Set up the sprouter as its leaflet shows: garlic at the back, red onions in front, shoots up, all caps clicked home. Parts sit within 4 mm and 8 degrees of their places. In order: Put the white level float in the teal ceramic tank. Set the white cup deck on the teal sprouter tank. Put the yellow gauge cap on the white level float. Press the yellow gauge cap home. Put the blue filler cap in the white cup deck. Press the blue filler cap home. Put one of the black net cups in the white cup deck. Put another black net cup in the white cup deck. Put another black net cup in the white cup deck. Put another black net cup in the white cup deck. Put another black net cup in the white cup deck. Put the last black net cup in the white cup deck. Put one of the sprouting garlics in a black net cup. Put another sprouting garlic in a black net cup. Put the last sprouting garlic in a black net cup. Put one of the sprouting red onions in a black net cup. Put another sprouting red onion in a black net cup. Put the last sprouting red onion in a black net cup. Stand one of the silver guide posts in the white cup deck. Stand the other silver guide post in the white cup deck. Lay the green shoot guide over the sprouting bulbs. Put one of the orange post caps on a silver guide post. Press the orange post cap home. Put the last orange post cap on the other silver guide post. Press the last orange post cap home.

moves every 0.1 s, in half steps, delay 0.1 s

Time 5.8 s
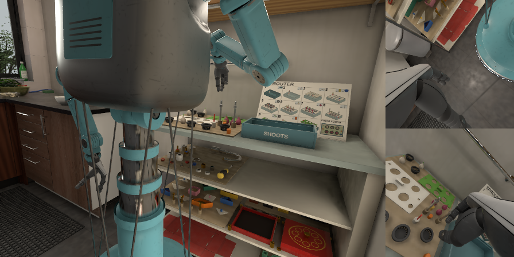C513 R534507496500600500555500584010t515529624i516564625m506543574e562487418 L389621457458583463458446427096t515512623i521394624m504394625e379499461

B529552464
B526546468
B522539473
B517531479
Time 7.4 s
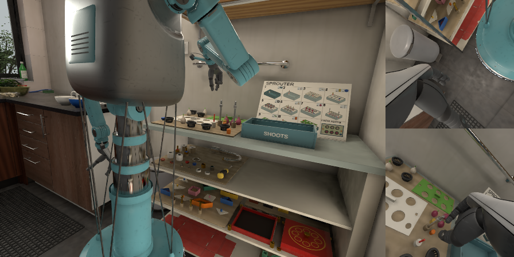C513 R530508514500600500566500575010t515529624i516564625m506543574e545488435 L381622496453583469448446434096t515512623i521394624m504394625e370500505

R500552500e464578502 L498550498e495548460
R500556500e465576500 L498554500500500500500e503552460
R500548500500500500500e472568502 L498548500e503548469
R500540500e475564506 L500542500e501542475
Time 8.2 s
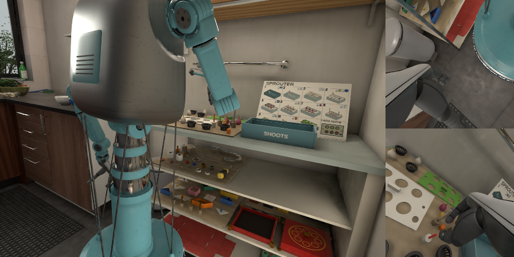C513 R530526514500600500566500575010t515529624i516564625m506543574e532516436 L381640496453582468448445434096t515512623i521394624m504394625e369518492

hold
hold
hold
hold
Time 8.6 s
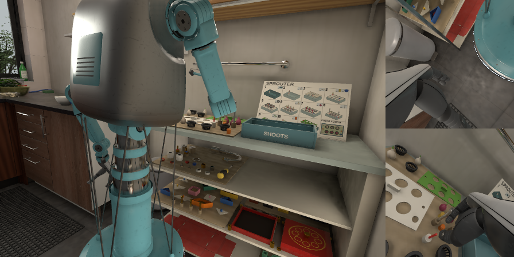C513 R530526514500600500566500575010t515529624i516564625m506543574e530519438 L380640496453583469448446434096t515512623i521394624m504394625e368519489

R505520497e509502486
R511538493500502498500t500502500i499499500e518502471
R513554493t500505500i500497500e515506464
R507560494500502500500e502510465
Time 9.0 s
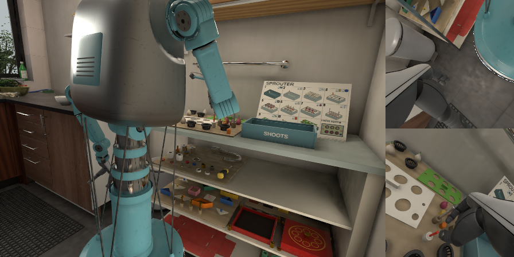C513 R531531513501600500567500575009t515530624i515564625m506543574e532519435 L381640496453583469448446434096t515512623i521394624m504394625e368519489

R503554497t500504500i500496500
R502540500t500503500i500496500
R500522500t500503500i500496500
Rt500503500i500496500
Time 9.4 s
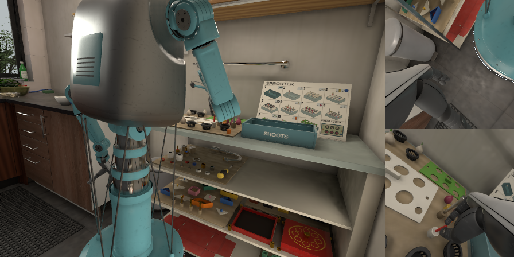C513 R532541513500600500567500574001t515535624i516559625m506543574e531521429 L381640496453583469448446434096t515512623i521394624m504394625e368519489

R500502500t500503500i500496500
R500500500t500504500i501496500
R500498500t500501500i500498500
R500494500t500503499i500496499m500500499
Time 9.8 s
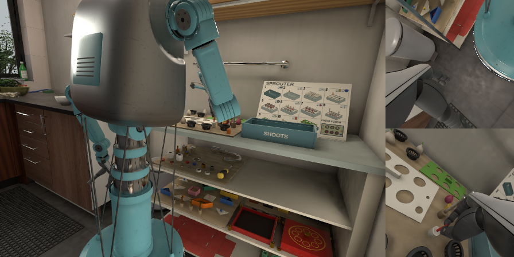C513 R532541513500600500567500574000t515538625i516556626m506543574e531521429 L381640496453583469448446434096t515512623i521394624m504394625e368519489

R500492500t501504498i501495498m500500497
R500492500t501506498i501494498
R500494500m500500497
Rm500500497
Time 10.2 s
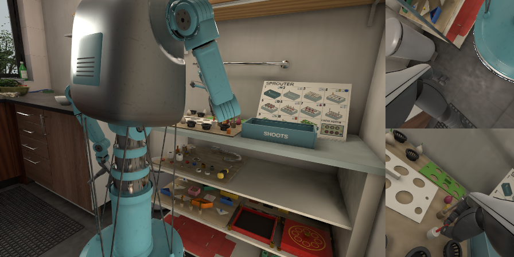C513 R532540513500600500567500574000t515538624i516555625m506544571e531521429 L381640496453583469448446434096t515512623i521394624m504394625e368519489

Rm500500497
Rm500500497
hold
R500488500
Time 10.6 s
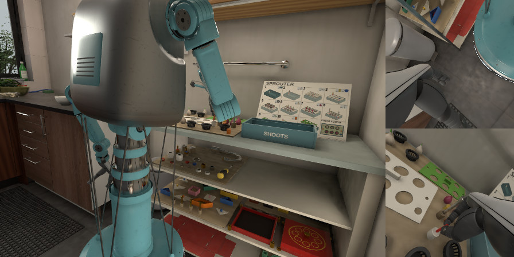C513 R532540513500600500567500574000t515538624i516555625m506544568e531521429 L381640496453583469448446434096t515512623i521394624m504394625e368519489

R500468500
R504444499500498500500
R510424500500496500500
R520416498500492500500
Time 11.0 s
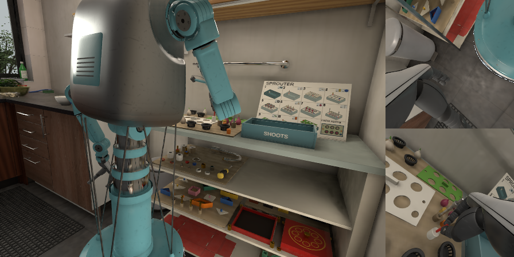C513 R533531513500600500566500575000t515538624i516555625m506544567e532520432 L381640496453583469448446434096t515512623i521394624m504394625e368519489

R532416495500488500500
R547420492502482500500
R565424490502476500500e557462500
R583434486502470500500
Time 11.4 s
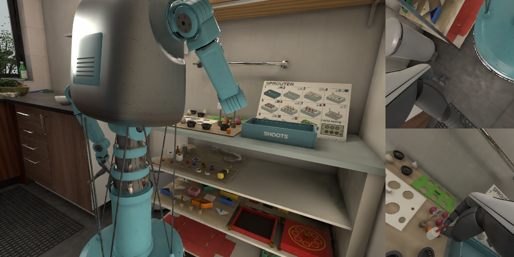C513 R540514512500600501558499581000t515538624i516555625m506544567e539514437 L381641496453583469448446434096t515512623i521394624m504394625e368519489

R595444485504466499500
R599454484504462501500
R599460484504462499500
R601466484504462499500
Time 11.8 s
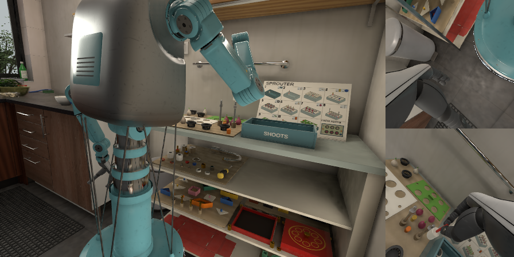C513 R560503508500600504535497593000t515538624i516555625m506544567e552506433 L381640496453583469448446434096t515512623i521394624m504394625e368519489

R601476484506462499500
R591504486506466499500
R575544489503472497500
R552578493502480498500
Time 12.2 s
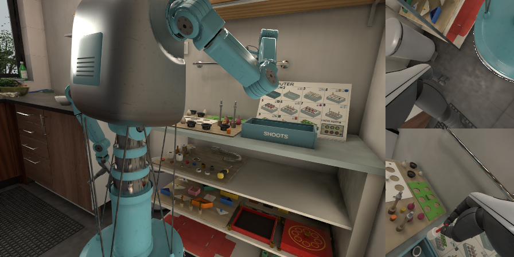C513 R580501505499600507510493599000t515538624i516555625m506544567e560499427 L381640496453583469448446434096t515512623i521394624m504394625e368519489

R526590496
R506582499
R498562500
R498538500
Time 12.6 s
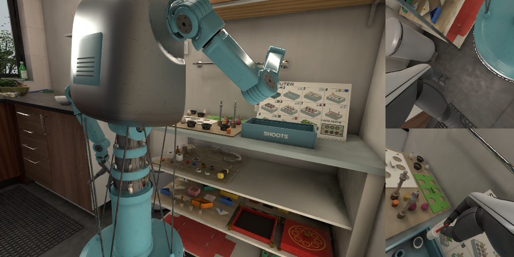C513 R585518505499600507504493600000t515538624i516555625m506544567e557503422 L381640496453583469448446434096t515512623i521394624m504394625e368519489

hold
hold
hold
R502516500502498500500
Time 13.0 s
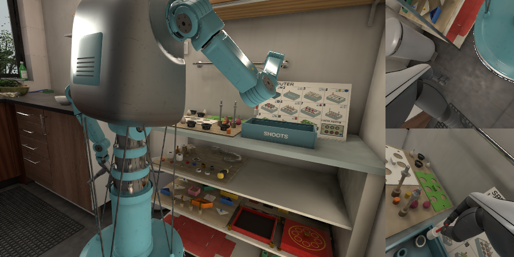C513 R585521505500600508504493600000t515538624i516555625m506544567e556505420 L381640496453583469448446434096t515512623i521394624m504394625e368519489

R502534500
R500544500502500500500
R500544500
R500542500
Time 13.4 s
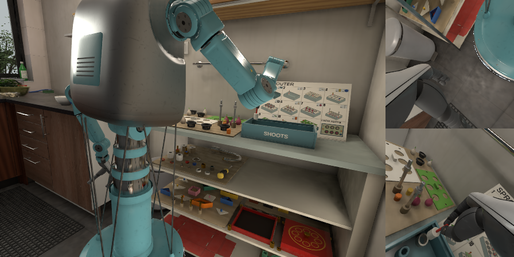C513 R585528505500600509503491600000t515538624i516555625m506544567e554507419 L381640496453583469448446434096t515512623i521394624m504394625e368519489

R500534500
R500518500
R500506500
hold
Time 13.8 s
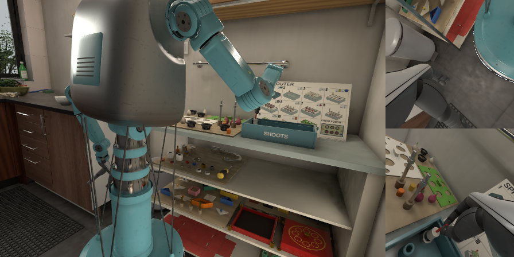C513 R585533505500600509503491600000t515538624i516555625m506544567e552509418 L381640496453583469448446434096t515512623i521394624m504394625e368519489

hold
R500502500
R500506500
R500510502500500502500
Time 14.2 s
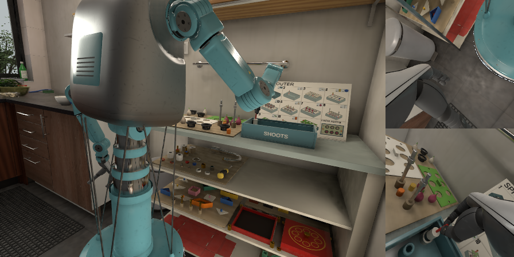C513 R585534505500600509503491600000t515538624i516555625m506544567e552509418 L381640496453583469448446434096t515512623i521394624m504394625e368519489

R500512502
R500512500
R500512498
R500512500
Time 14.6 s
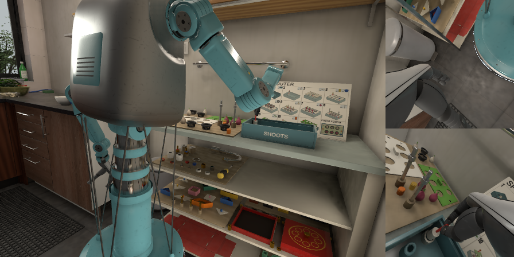C513 R585536505499600509504491600000t515538624i516555625m506544567e552509418 L381640496453583469448446434096t515512623i521394624m504394625e368519489

R500512500
R500512500
R500512500
R500512500
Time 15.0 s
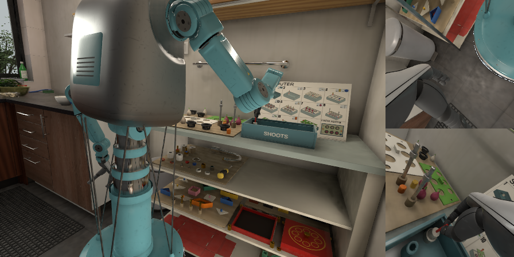C513 R585539505499600509504491600000t515538624i516555625m506544567e551510418 L381640496453583469448446434096t515512623i521394624m504394625e368519489

R500510500
R500510500
R500512500e493506504
R500510500
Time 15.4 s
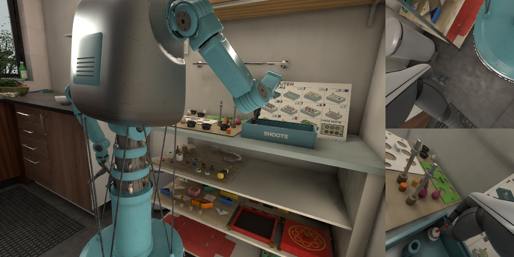C513 R585541505499600509504491600000t515538624i516555625m506544567e550510418 L381640496453583469448446434096t515512623i521394624m504394625e368519489

hold
hold
Rt500502499i500497499
R500498500t500499500i500499500
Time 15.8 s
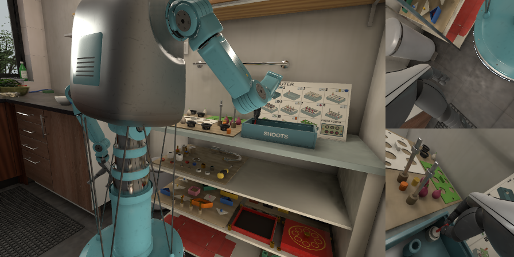C513 R585542505499600509504491600000t515538624i516555625m506544567e550511418 L381640496453583469448446434096t515512623i521394624m504394625e368519489

R500490500i500501500
R500480500t500499500i500502500
R500476500t500498500i500503500
R500478500t500497500i499503500
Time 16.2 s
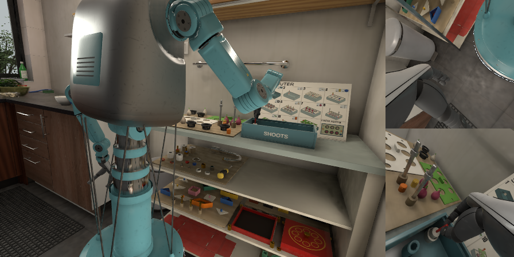C513 R585539505499600509504491600000t515536624i516557626m506544567e550511418 L381640496453583469448446434096t515512623i521394624m504394625e368519489

R500486500t500496500i499505500m500500502
hold
Rt500498500m500500502
Rm500500502
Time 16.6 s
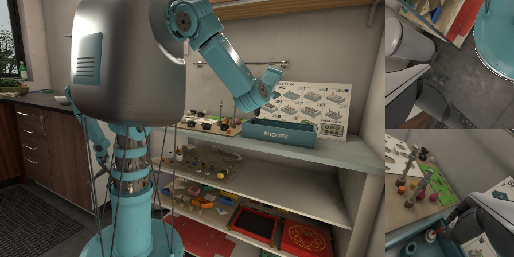C513 R585537505499600509504491600005t515532624i515561625m506544569e551510418 L381640496453583469448446434096t515512623i521394624m504394625e368519489

Ri500501500m500500502
Rt500498500i500503500m500500502
Rt500489502i500514502m499500512
Rt500474502i503528502m498513536
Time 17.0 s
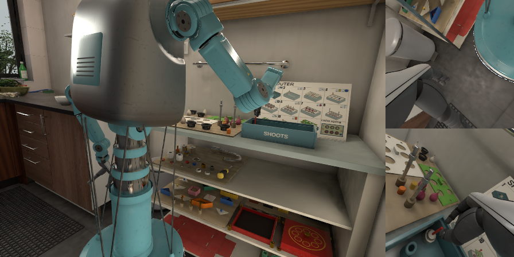C513 R585537505499600509504491600008t515531624i515564626m506544572e551510418 L381640496453583469448446434096t515512623i521394624m504394625e368519489

Rt500465500i507534500m499541549
Rt501469498i504528497m500554539
Rt500480497i505516497m502546517
Rm502526502
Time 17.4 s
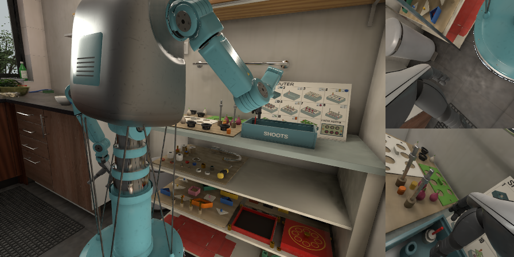C513 R585537505499600509504491600086t515494625i521602626m505588626e551510418 L381640496453583469448446434096t515512623i521394624m504394625e368519489

Rt500496499m501512499
hold
hold
R500478500t500501500i501497501
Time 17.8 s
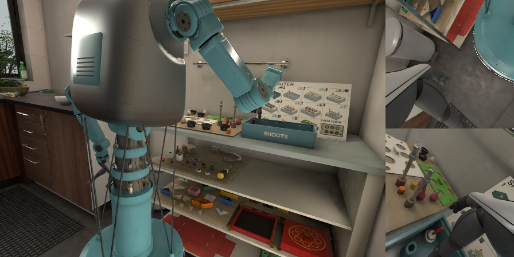C513 R585537505499600509504491600096t515488623i523605624m507606626e551510418 L381640496453583469448446434096t515512623i521394624m504394625e368519489

R498454502t500505502i500495502m500498500
R493430506t500503501i500498501m500496500
R482420512498502500500m500497500
R464424524498506500500
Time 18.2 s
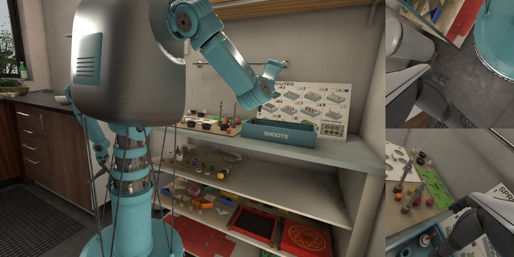C513 R584526506499600509504491600096t515491624i524602625m507603626e553508419 L381640496453583469448446434096t515512623i521394624m504394625e368519489

R445436537498510500500
R425458548498514500500
R412480556498516500500t500503500i500499500m500498500
R407498560497516503500t500509500i500493500m500492500
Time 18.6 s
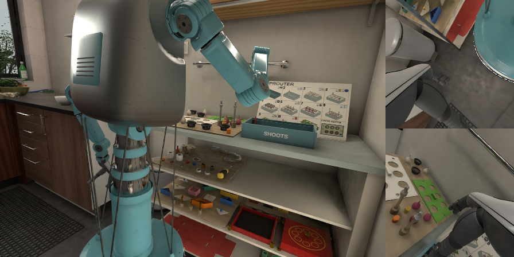C513 R571515514500600507512493599096t515491624i524603625m507603626e554506427 L381640496453583469448446434096t515512623i521394624m504394625e368519489

R405508560497516503500t500512500i500491500m500489500e454518561
R405512560498516500500t500511500i500492499m500489500
R405512560498516500500t500512500i500492499m500488500
R405512562498516500500t500513500i500490500m500488500e471494554
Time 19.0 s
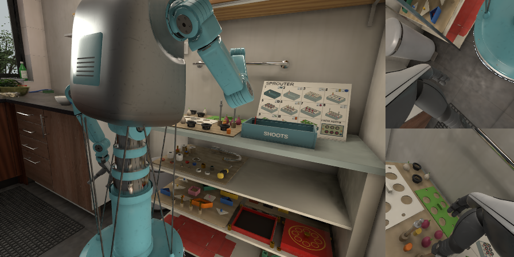C513 R551516526500600505524495597071t515505624i523591626m506591625e545509439 L381640496453583469448446434096t515512623i521394624m504394625e368519489

R405512562496518501500t500512500i500489500m500488500e489478552
R407514560496518501500t500511500i500488500m500488500e496468554
R407514560498516500500t500509500i500488500m500488500e487464560
R407514560498516500500t500509500i500488500m500494500e465472563
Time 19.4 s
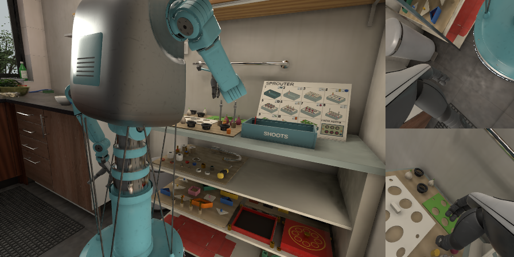C513 R532519539500600502536498593042t515519625i523577626m506575626e541505451 L381640496453583469448446434096t515512623i521394624m504394625e368519489

R407514560498516500500t500502500i500495500m500494500e443478566
R406524558498516500500t500503500i500495500e445474564
R416538554498514500500t500502499i500498499m500497499e459466554
R439560540500510500500t500505499i500496499m500497499e478470538
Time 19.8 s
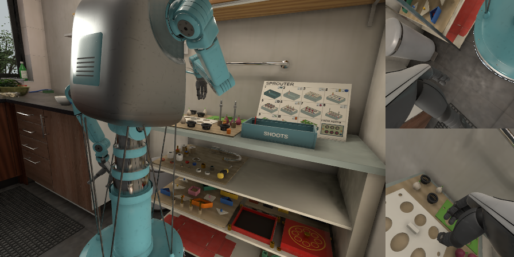C513 R512524552500600500547500588028t515525625i523568626m506567626e531499465 L381641496453583469448446434096t515512623i521394624m504394625e368519489

R461572525500506500500t500501500i500499500m500499500e492478520
R482566510500504502500t500503500i500498500m500498500e502486508
R495548503t500499500i500501500m500501500e506492501
R500526500t500499500e508496498
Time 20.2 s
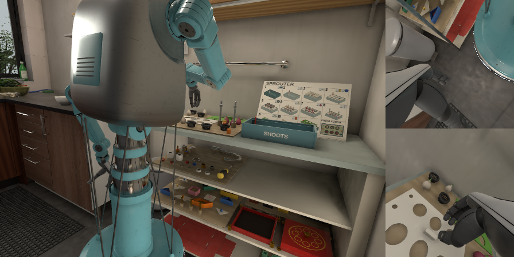C513 R505537556500600500551500586023t515528624i523565625m506565625e528494471 L381640496453583469448446434096t515512623i521394624m504394625e368519489

hold
hold
hold
R502518500e504498499
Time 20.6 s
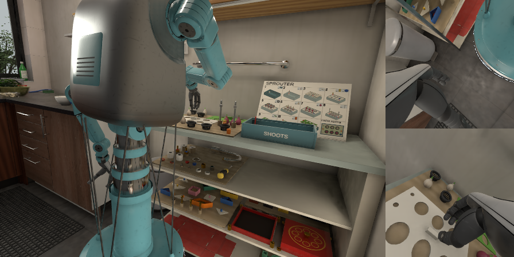C513 R505539556500600500551500586025t515527624i523567625m506567625e529493471 L381640496453583469448446434096t515512623i521394624m504394625e368519489

R504540499e504496501
R504554501e505494503
R500558500t500502500i500499500m500498500e501494504
R500550500t500504500i500497500m500496500e497500503
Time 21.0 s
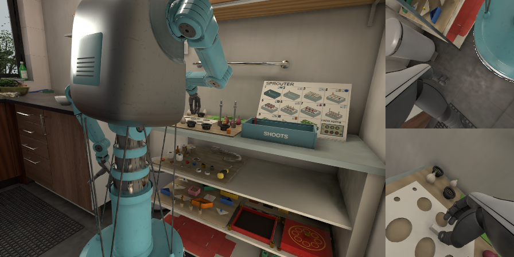C513 R505547556500600500551500586025t515527624i523567625m506567625e529493471 L381641496453583469448446434096t515512623i521394624m504394625e368519489

R500536500m500496500e492506500
R500520500t500504500i500497500m500496500 L500500500
Rt500503500i500497500m500496500
Rt500503500i500497500m500496500
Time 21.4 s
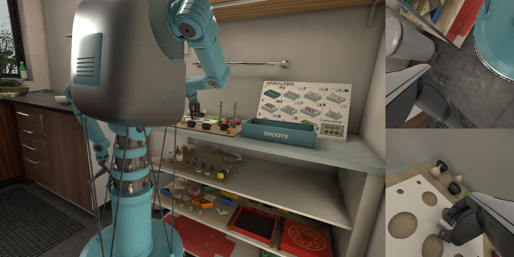C513 R505554556500600500551500586016t515531624i523563625m506562625e528493471 L381640496453583469448446434096t515512623i521394624m504394625e368519489

Rt500503500i500496500m500495500
Rt500503500i500496500m500495500
Rt500503500i500496500m500501500
Rt500499500i500496500
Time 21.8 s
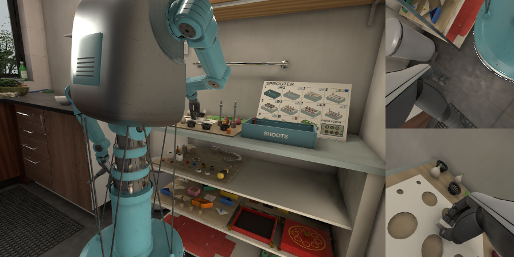C513 R505554557500600500551500586010t516534624i524559625m507558626e528493471 L381640496453583469448446434096t515512623i521394624m504394625e368519489

Rt500501500i500501500m500498499
Rt500511497i499496499m500493498
Rt502521493i498492497m499489496
Rt503526489i498488495m499487494
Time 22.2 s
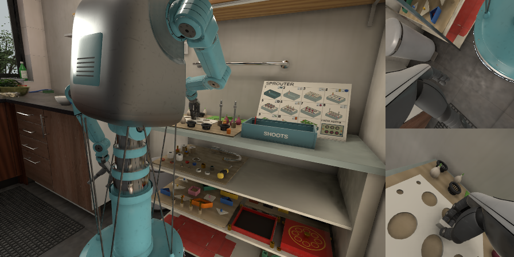C513 R505554556500600500551500586008t515535624i523558625m507557625e528493471 L381640496453583469448446434096t515512623i521394624m504394625e368519489

hold
Rm499486494
hold
R500496500
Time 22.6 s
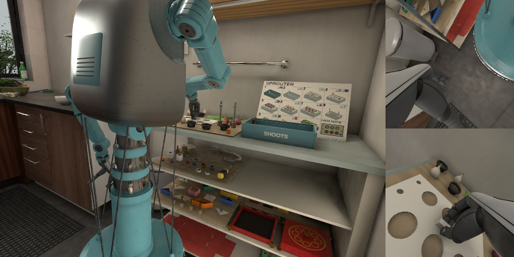C513 R505554556500600500551500586006t516536624i524557625m507557625e528493471 L381640496453583469448446434096t515512623i521394624m504394625e368519489

R500478500
R500454500
R500428500e527456512
R500412500e530444516
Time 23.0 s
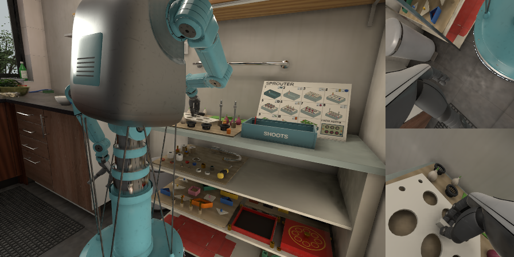C513 R505548556500600500551500586006t516536624i524557625m508557626e530492472 L381640496453583469448446434096t515512623i521394624m504394625e368519489

R500404500e531436518
R500404500500500500500e526436517
R502404502
R506406501
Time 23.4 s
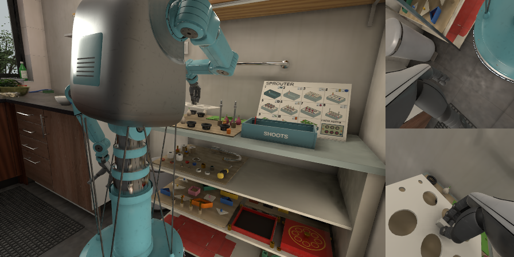C513 R505528556500600501551499586006t516536624i524557625m508557626e536480475 L381640496453583469448446434096t515512623i521394624m504394625e368519489

R528416504
R553428509
R583454512
R602478508
